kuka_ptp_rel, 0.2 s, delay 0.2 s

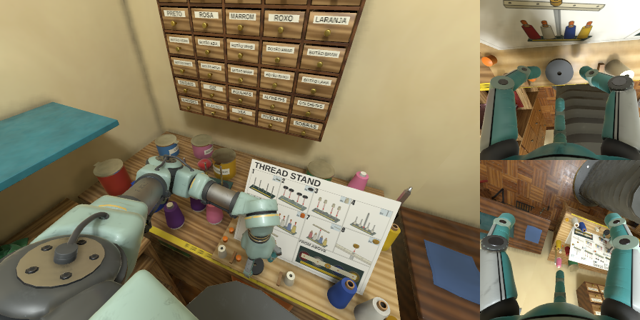R joints 155 56 -114 103 -110 149 77, 336 -338 1405, 0 0 -100, 0 100 0, 142, tips 0 -82 147, 71 41 147, -71 41 147. L joints 58 41 -87 125 -155 108 -5, 349 162 902, 0 0 -100, 58 -81 0, 70, tips 0 43 147, 37 -21 147, -37 -22 147. Torso joints 491. Base. Camera 95 48 1536, 63 43 -65, 57 -82 0

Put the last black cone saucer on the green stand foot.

L: PTP_REL {A1 0.00, A2 0.08, A3 0.04, A4 -0.15, A5 0.10, A6 -0.14, A7 -0.14}
L: GRIP(70.1)
